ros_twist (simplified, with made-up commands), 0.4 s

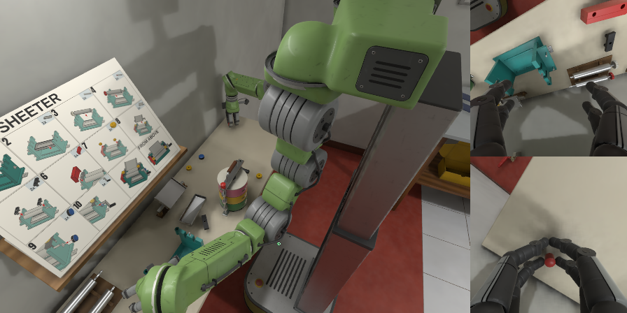R 585 -355 822, 0 0 -100, -71 71 0, 0, tips 18 -6 147, 18 8 147, -18 18 147, -18 -14 146. L 283 505 996, 51 -12 -85, 33 94 7, 118, tips 19 67 147, 18 -67 147, -18 -67 147, -18 67 147. Base. Camera -28 598 1679, 38 -60 -70, -86 -52 -2

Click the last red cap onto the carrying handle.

right_twist: {linear: {x: -0.075, y: 0.099, z: 0.130}, angular: {x: 0.00, y: -0.01, z: 0.16}}
right_gripper: {position: 0.000}
right_thumb: {thumb_x: 0.000, thumb_y: 0.022, thumb_z: -0.011}
right_index: {index_x: 0.000, index_y: -0.032, index_z: -0.016}
right_middle: {middle_x: 0.000, middle_y: -0.033, middle_z: -0.013}
right_ring: {ring_x: 0.000, ring_y: 0.032, ring_z: -0.013}
left_twist: {linear: {x: 0.000, y: 0.000, z: 0.000}, angular: {x: 0.00, y: 0.00, z: 0.00}}
left_gripper: {position: 0.118}
left_thumb: {thumb_x: 0.000, thumb_y: 0.000, thumb_z: 0.000}
left_index: {index_x: 0.000, index_y: 0.000, index_z: 0.000}
left_middle: {middle_x: 0.000, middle_y: 0.000, middle_z: 0.000}
left_ring: {ring_x: 0.000, ring_y: 0.000, ring_z: 0.000}
cmd_vel: {linear: {x: 0.000, y: 0.000}, angular: {z: 0.000}}
